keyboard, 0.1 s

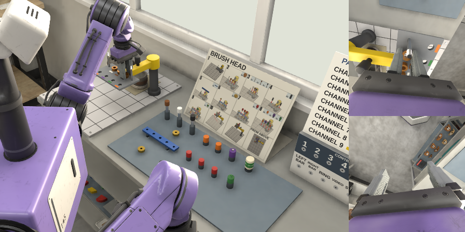R -5 667 405, 0 100 0, 3 0 100, 94. L -190 793 1305, 1 100 2, -72 2 -70, 23. Base. Camera 1001, 0 61 79, 100 0 0

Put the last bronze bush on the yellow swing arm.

L> w2 x22
